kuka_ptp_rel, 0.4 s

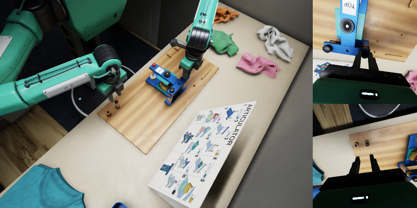R joints 89 59 -83 127 93 -96 68, 456 -249 951, 0 -1 -100, 0 100 -1, 31. L joints 97 23 -97 91 96 -86 68, 606 55 934, 0 1 -100, 0 100 1, 21. Torso joints 565. Base. Camera 805 -488 1612, -26 42 -87, 77 63 7

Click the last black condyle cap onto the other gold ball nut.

R: PTP_REL {A1 0.00, A2 0.06, A3 0.00, A4 0.15, A5 -0.02, A6 0.02, A7 0.09}
L: PTP_REL {A1 0.28, A2 -0.04, A3 0.11, A4 0.27, A5 -0.06, A6 -0.17, A7 0.83}
L: GRIP(35.9)
